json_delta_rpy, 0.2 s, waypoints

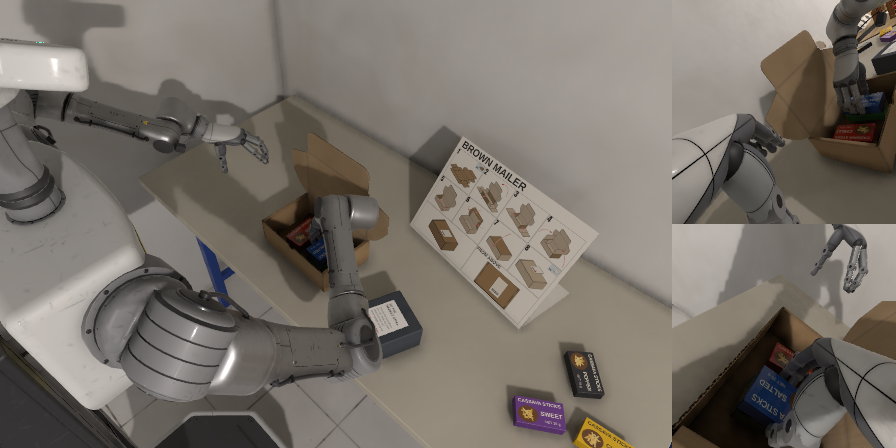R 584 53 905, 0 0 -100, 4 100 0, 58, tips 13 17 134, 24 95 137, 7 88 136, -10 88 132. L 569 364 1022, 20 -16 -97, -77 59 -26, 104, tips 9 10 133, 25 -112 135, 6 -113 136, -12 -113 132. Base. Camera 27 -559 1890, 47 49 -73, 71 -71 -1

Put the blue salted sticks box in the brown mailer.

{"right": {"position": {"x": -0.3, "y": -1.8, "z": 34.8}, "grip": 0.60, "thumb": {"thumb_x": -0.6, "thumb_y": -3.8, "thumb_z": -0.1}, "index": {"index_x": 0.0, "index_y": 4.3, "index_z": 1.1}, "middle": {"middle_x": 0.0, "middle_y": 3.8, "middle_z": 0.0}, "ring": {"ring_x": 0.0, "ring_y": 4.2, "ring_z": -0.4}}, "left": {"position": {"x": 0.1, "y": 0.0, "z": 0.0}, "rotation": {"roll": 0.1, "pitch": 0.0, "yaw": -0.3}, "thumb": {"thumb_x": -0.3, "thumb_y": -1.0, "thumb_z": 0.0}, "index": {"index_x": -0.1, "index_y": 0.4, "index_z": 0.8}, "ring": {"ring_x": 0.0, "ring_y": 0.2, "ring_z": -0.1}}, "base": {"forward": -0.7, "left": 0.5, "turn_left": 0.0}}
